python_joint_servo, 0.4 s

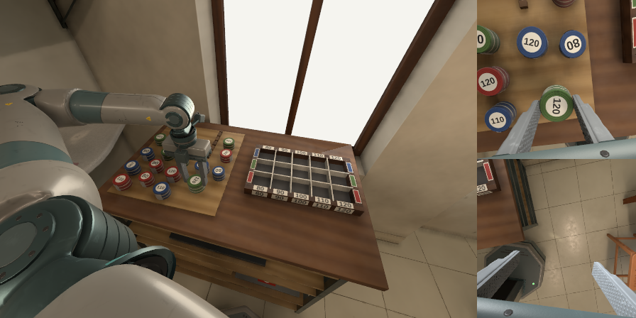R joints -26 130 34 119 -58 75 -134, 473 -338 283, 0 0 -100, 0 -100 0, 128. L joints 99 83 -102 139 -92 86 -104, 373 403 91, 0 -1 -100, 36 -93 1, 57. Torso joints 649. Base. Head 35 43. Camera 121 48 579, 59 41 -69, 57 -82 0
right.servo_j([-0.451, 2.269, 0.598, 2.084, -1.005, 1.307, -2.343])
right.gripper.move(0.128)
left.servo_j([1.724, 1.456, -1.786, 2.418, -1.607, 1.508, -1.812])
left.gripper.move(0.057)
torso.move(0.649)
base.move(0.000, 0.000, 0.000)
head.move(0.608, 0.759)

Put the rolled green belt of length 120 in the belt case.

right.servo_j([-0.450, 2.269, 0.599, 2.083, -1.004, 1.308, -2.343])
left.servo_j([1.743, 1.431, -1.787, 2.413, -1.589, 1.516, -1.772])
left.gripper.move(0.047)
